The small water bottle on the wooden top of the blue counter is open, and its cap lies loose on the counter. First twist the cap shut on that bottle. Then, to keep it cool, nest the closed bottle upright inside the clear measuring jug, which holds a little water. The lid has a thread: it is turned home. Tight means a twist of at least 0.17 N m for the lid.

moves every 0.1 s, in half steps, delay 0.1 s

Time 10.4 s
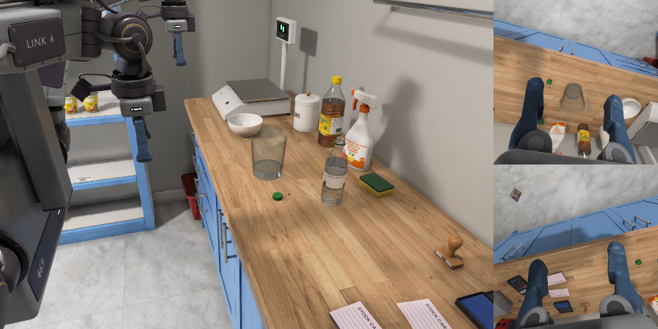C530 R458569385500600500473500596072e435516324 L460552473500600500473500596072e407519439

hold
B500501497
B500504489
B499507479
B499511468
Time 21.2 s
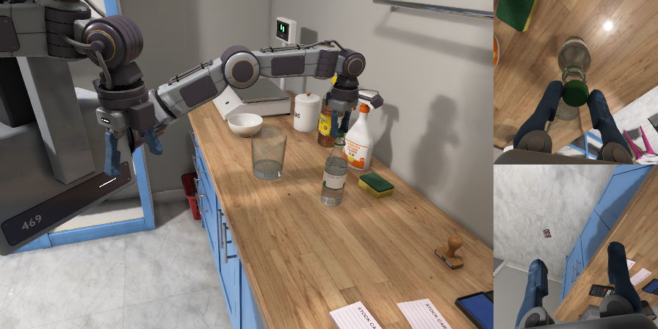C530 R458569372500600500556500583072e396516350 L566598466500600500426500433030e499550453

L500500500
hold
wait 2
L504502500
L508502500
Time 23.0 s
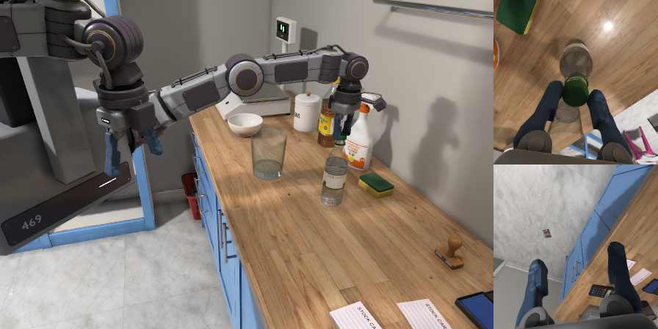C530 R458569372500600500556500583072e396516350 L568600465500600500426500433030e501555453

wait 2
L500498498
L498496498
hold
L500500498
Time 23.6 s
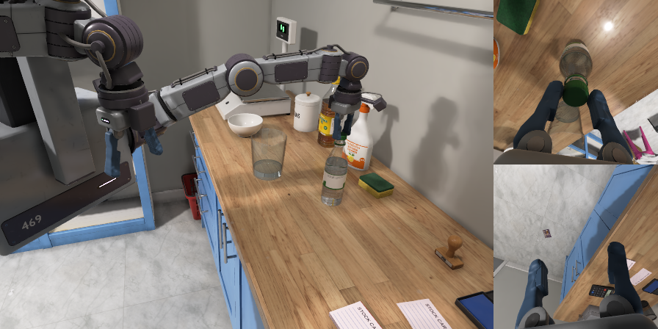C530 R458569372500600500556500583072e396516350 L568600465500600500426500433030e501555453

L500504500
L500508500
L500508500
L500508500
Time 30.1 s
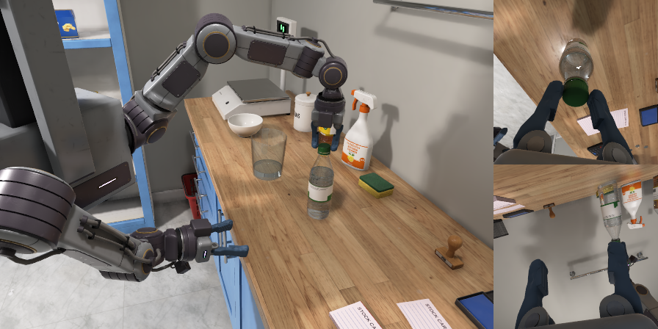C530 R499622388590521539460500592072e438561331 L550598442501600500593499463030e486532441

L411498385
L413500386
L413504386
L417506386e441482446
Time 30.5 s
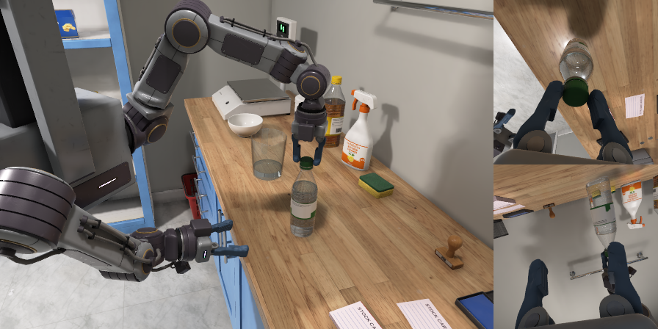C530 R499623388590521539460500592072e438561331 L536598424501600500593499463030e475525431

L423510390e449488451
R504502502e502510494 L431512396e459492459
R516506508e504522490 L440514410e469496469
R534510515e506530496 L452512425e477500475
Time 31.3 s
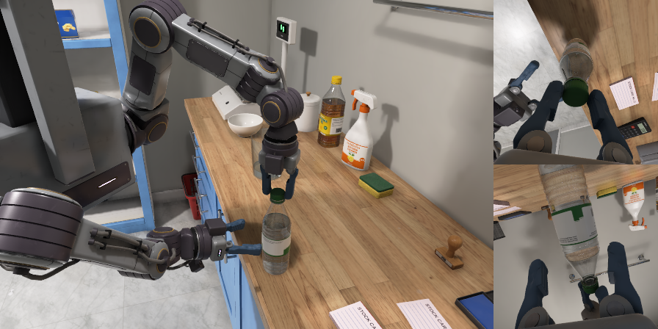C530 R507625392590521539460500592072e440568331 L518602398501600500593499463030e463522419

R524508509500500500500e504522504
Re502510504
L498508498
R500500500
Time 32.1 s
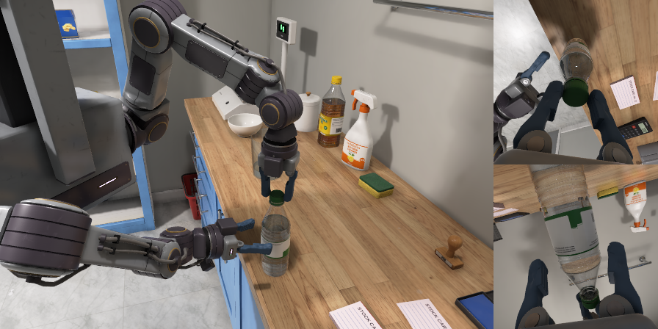C530 R511626394590521539460500592072e441572332 L518602397501600500593499463030e463522419

R545504519e506540508
R553504523e509542518 L498508498500502500500
R553502523e509544522 L498508498500514500500
R549502521e505538524 L498508498500528500500
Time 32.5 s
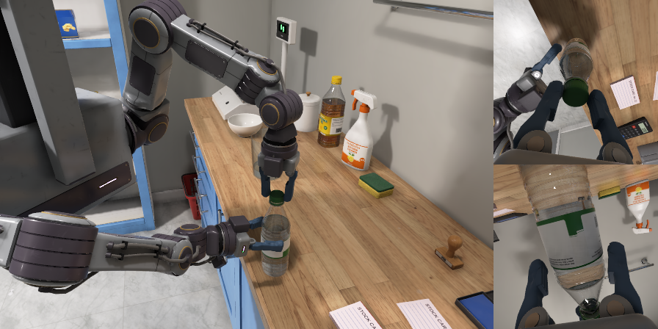C530 R518627397590521539460500592072e442578333 L518602397501600500593499463030e463522419

R538502517e503532520 L498508500498544500500
R528502511e502526514 L498508500498552500500
Re502520508 L498508498498556502500
R514500506 L496508498500554502500
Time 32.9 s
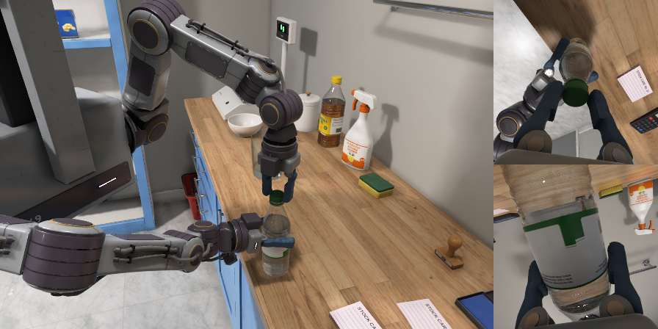C530 R524627399590521539460500592072e442583336 L518602397501600500582499443030e462523418

L496508498500550502500
L494508498498544502500
L494508498498532502500
hold
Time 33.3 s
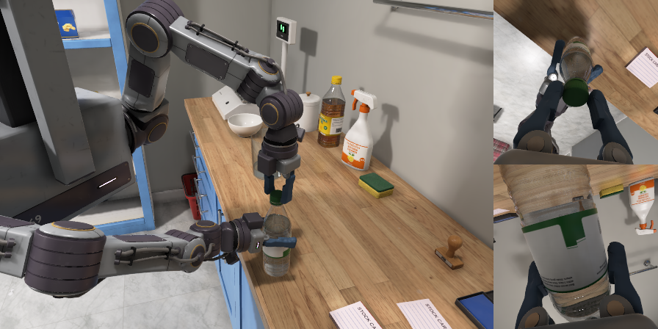C530 R525627399590521539460500592072e442584336 L518602397501600500565499424030e462523416

hold
hold
hold
R506502506 L496508498500512502500
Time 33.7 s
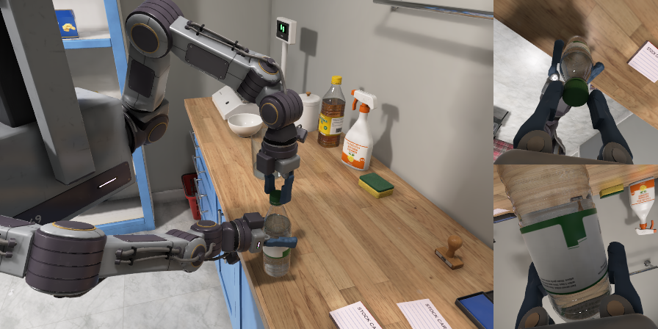C530 R525627399590521539460500592072e442585336 L518602397501600500561499421030e462523416

R508502506 L496508498500524502500
L496508498500536502500
L496508498500542502500
R506500506 L496508498500542502500
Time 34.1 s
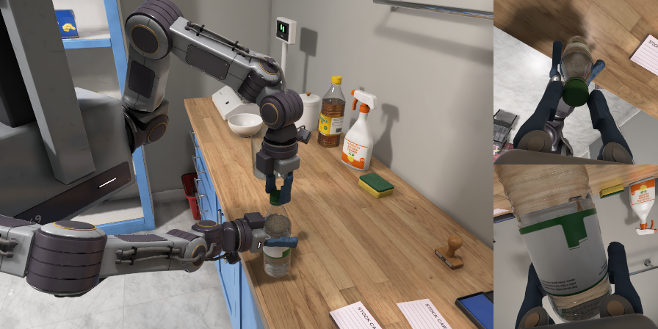C530 R525627400590521539460500592072e442585337 L518602397501600500551499414030e462524415

L496508498500538502500
L496508498500528500500
hold
hold
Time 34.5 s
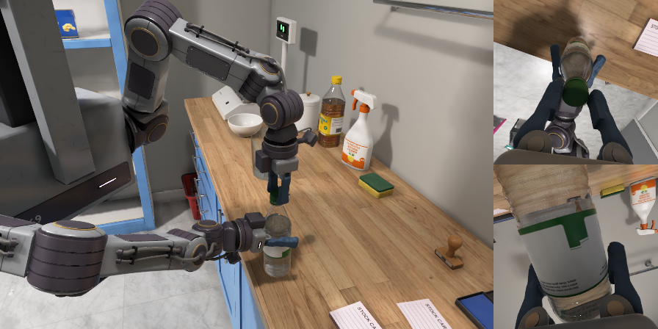C530 R525627400590521539460500592072e442585337 L519603397501600500536500407030e462524414

hold
L496508498498504502500
hold
hold
R486498498
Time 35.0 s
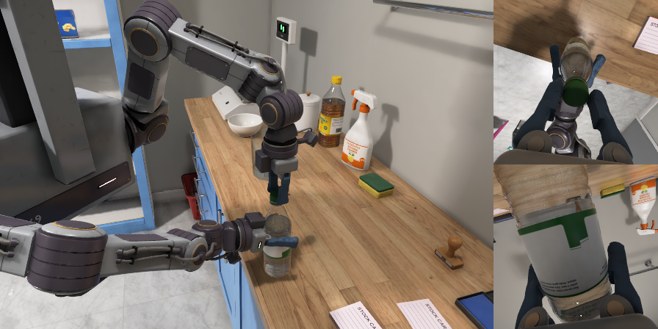C530 R526627400590521539461500592072e442585337 L519603397501600500534500406030e462524414

R464494489 L494506498500502502500
R433488476 L496492500
R407484463 L498472502500498500500
R403484459 L502438510500494500500
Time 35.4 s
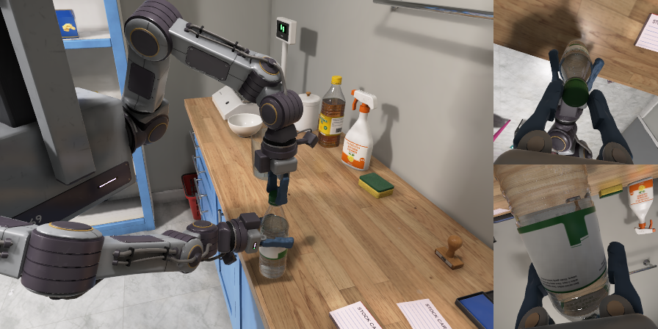C530 R521626398590521539460500592072e442583333 L518603397500600500533500406030e462524414

R411486462 L505410524500490500500
R429488470 L510406556500488500500
R449492477 L516414588500486502500
R470494487 L519430613500488502500
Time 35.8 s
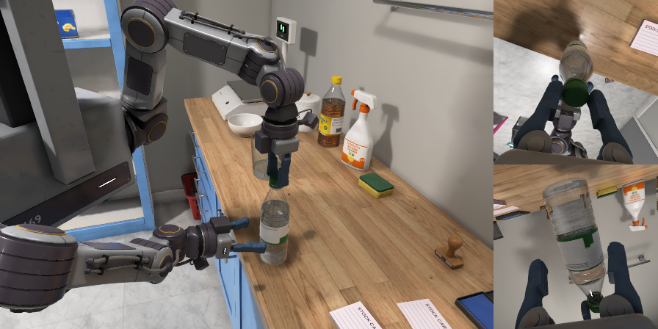C530 R507624392590521539460500592072e438576324 L518591400500600500538500407030e459521419

L520440627500488502500
L520448633500488500500
L520452637502486500500
L520454637502486500500
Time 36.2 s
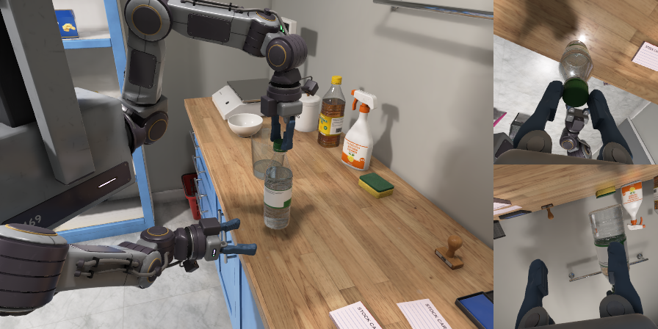C530 R503623391590521539460500592072e437574322 L521581419500600499544499410030e458518428

L520454637502486500500
L520454637500488500500
L522454637500488500500
L522452637502488500500
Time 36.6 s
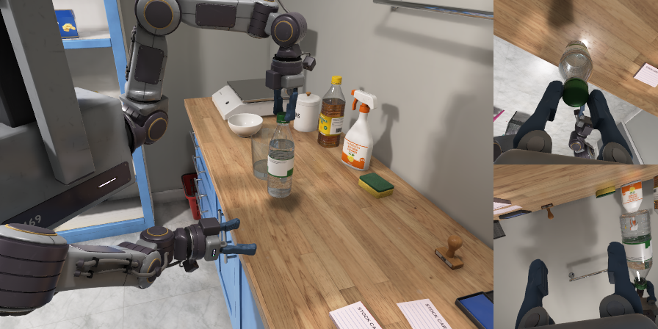C530 R503623391590521539460500592072e437574322 L525574441500600499550499414030e460517436

L522454637502486500500
L520454635502488500500
L518458629502488500500
L517462613500490500500
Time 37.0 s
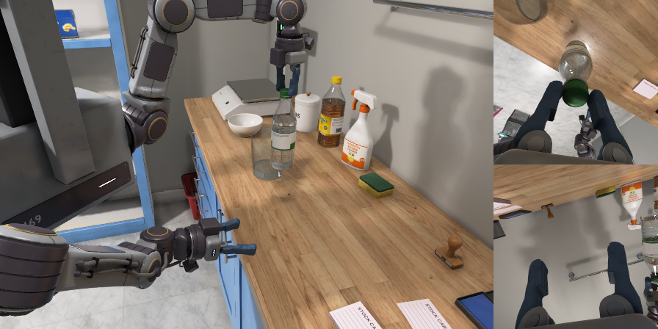C530 R503623391590521539460500592072e437574322 L528566462499600499556499417030e464518448

L515468596502490500500e523520551
L512476572e517516532
L509482550500494500500e513510518
L505488528e508506510
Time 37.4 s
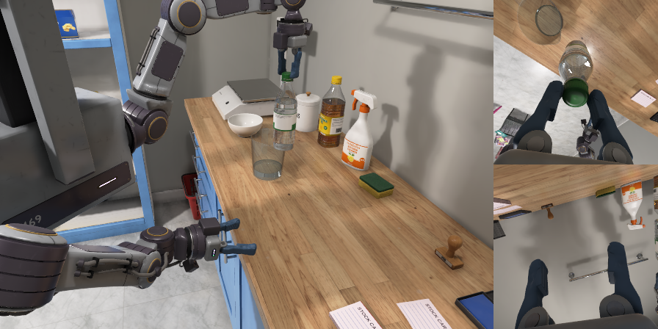C530 R503623391590521539460500592072e437574322 L530561478499600499561500421030e468522457

L504492514e506504506
Le504502502
hold
hold
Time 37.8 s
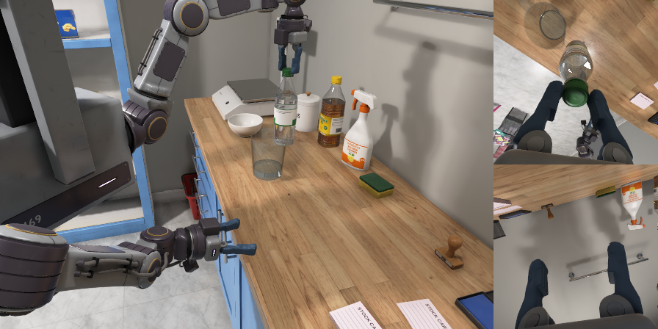C530 R503623391590521539460500592072e437574322 L531560482499600499562500422030e469522459

B499501501
B495505511
B488511527
B482515537
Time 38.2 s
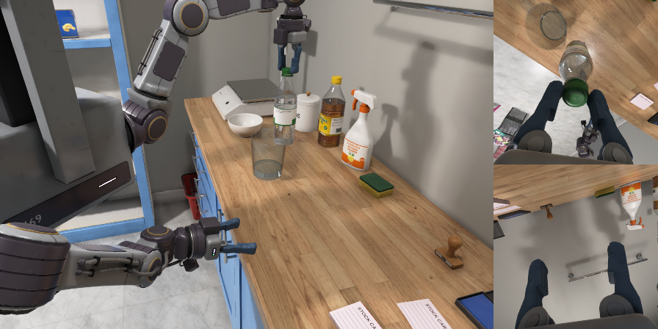C530 R503623392589521540459500591072e438574324 L530560484499600499563499422030e468522461

B483515535
B490509521
hold
hold
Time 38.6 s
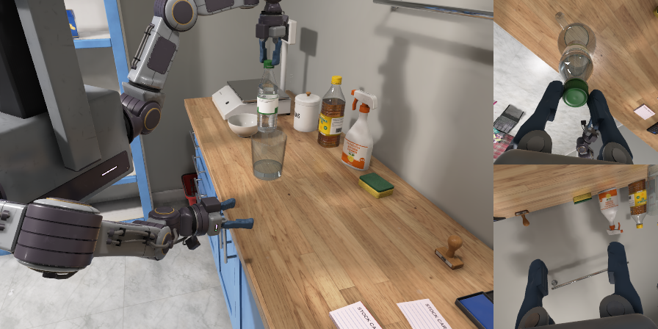C530 R501623411585521549450500587072e443574336 L519560505499600499570500429030e460522475

hold
L500498502
hold
hold
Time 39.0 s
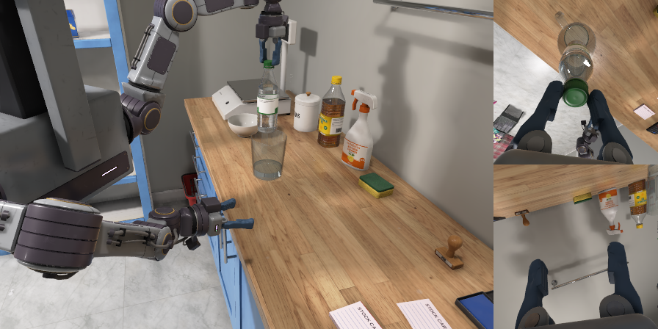C530 R501623410585521548451500587072e443574336 L519560504499600499570500428030e460522475

hold
L500514500
L502534500
L502566500
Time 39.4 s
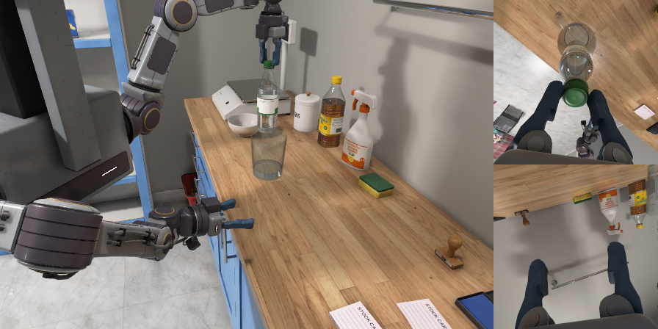C530 R501623410585521548450500587072e443574336 L519560504499600499570499428030e460522475

L502590502
L502604502
L502608502
L502602500
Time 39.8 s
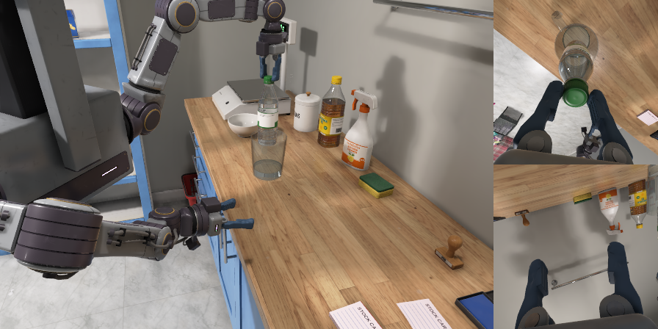C530 R501623410585521548451500587072e443574336 L520574504499600499570500428030e462522472

L500594500
L500582500
L500572500
L500562500
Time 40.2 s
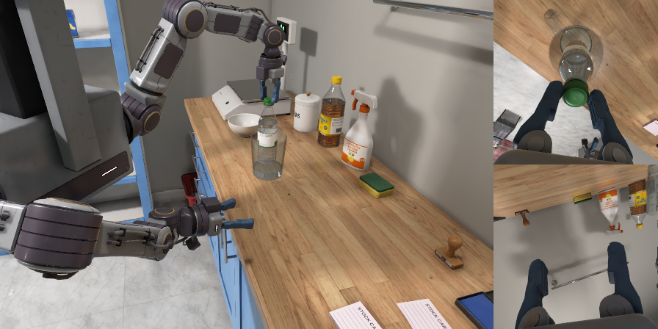C530 R501623410585521548451500587072e443574336 L520590504499600499570499428030e467524469

L500554500
L500542500
L500530500
L500516500
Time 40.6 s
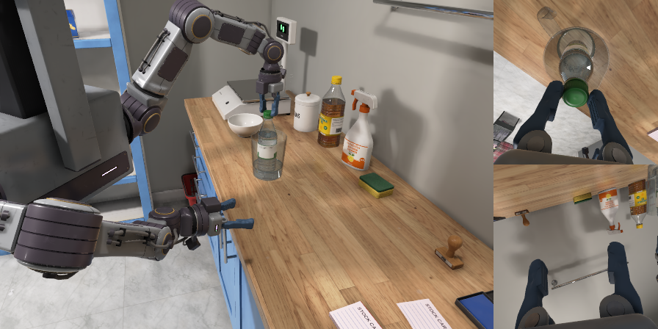C530 R501623410585521548451500587072e443574336 L520600504499600499570500428030e471527468

hold
L500502502
hold
hold
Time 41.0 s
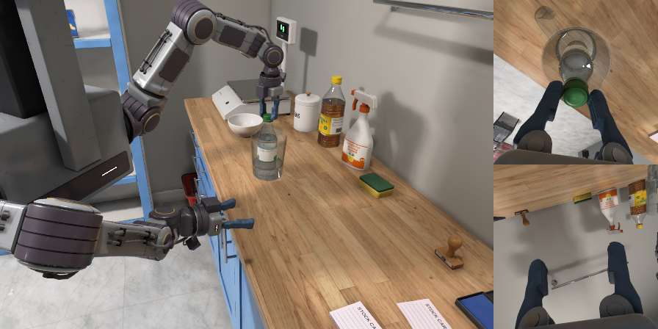C530 R501623410585521548450500587072e443574336 L520602504499600499570499428030e472527468

hold
L500498500
hold
hold
